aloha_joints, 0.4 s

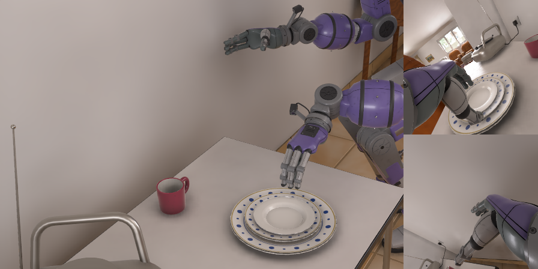R joints 17 9 -11 128 -1 -16 95, 502 -84 698, 64 77 -3, 77 -64 -3, 96, tips 15 -12 123, 21 106 124, 4 106 125, -13 107 122. L joints 33 36 -15 108 148 74 -94, 512 402 545, 33 33 -88, -54 -70 -47, 62, tips 15 -2 123, 21 -79 125, 4 -79 125, -12 -79 122. Torso joints 187. Camera 853 1459 1299, -11 -86 -49, -98 17 -6
[0.577, 0.631, -0.263, 1.893, 2.588, 1.285, -1.649, 0.64, 0.015, -0.002, 0.123, 0.021, -0.079, 0.125, 0.004, -0.079, 0.125, -0.012, -0.079, 0.122, 0.300, 0.157, -0.189, 2.227, -0.016, -0.275, 1.662, 1.00, 0.015, -0.012, 0.123, 0.021, 0.106, 0.124, 0.004, 0.106, 0.125, -0.013, 0.107, 0.122, 0.187]

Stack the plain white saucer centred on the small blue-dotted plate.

[0.474, 0.584, -0.401, 2.129, 2.181, 1.484, -1.621, 0.99, 0.015, 0.011, 0.124, 0.021, -0.102, 0.125, 0.004, -0.104, 0.125, -0.012, -0.103, 0.122, 0.301, 0.157, -0.189, 2.229, -0.016, -0.278, 1.662, 1.00, 0.015, -0.012, 0.123, 0.021, 0.106, 0.124, 0.004, 0.106, 0.125, -0.013, 0.107, 0.122, 0.187]
